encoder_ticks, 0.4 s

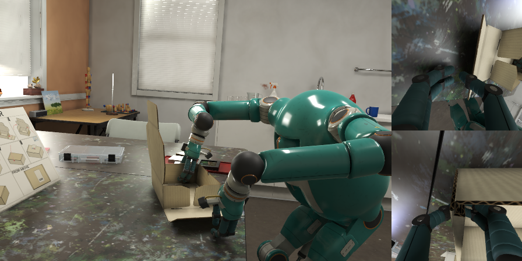R joints 99 60 -69 118 65 -89 -10, 515 -138 771, 31 -6 -95, 0 100 -6, 4, tips 0 -7 142, 12 15 144, -12 14 143. L joints 76 85 -52 88 -57 69 -76, 535 302 775, 1 -57 -82, 1 -82 57, 7, tips 0 13 145, 12 -12 146, -12 -12 147. Torso joints 342. Base. Camera 854 1056 1144, -30 -94 -15, -95 30 6
3177,2735,1264,3396,2788,1039,1938,4,0,-7,142,12,15,144,-12,14,143,2913,3013,1451,3046,1403,2831,1178,7,0,13,145,12,-12,146,-12,-12,147,342,0,0,2048

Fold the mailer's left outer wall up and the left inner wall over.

3171,2730,1258,3386,2786,1045,1934,0,0,8,134,12,8,142,-12,5,141,2891,2987,1476,3037,1462,2816,1156,8,0,13,145,12,-12,147,-12,-12,147,342,0,0,2048
